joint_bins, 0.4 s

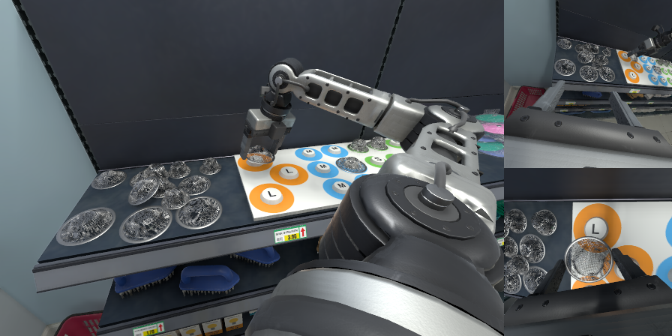R joints 98 105 -84 110 -90 87 -145, 337 -513 1099, 30 -3 -95, -48 -87 -12, 87. L joints 96 44 -66 129 -93 59 38, 374 -5 1247, 38 -73 -57, -84 -53 12, 83. Torso joints 479. Base. Head -58 33. Camera 87 -75 1373, 45 -71 -54, -85 -53 0

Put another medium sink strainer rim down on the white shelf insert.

123 141 135 90 121 147 133 184 128 128 128 128 129 128 128 193 127 128 128 128 128 128
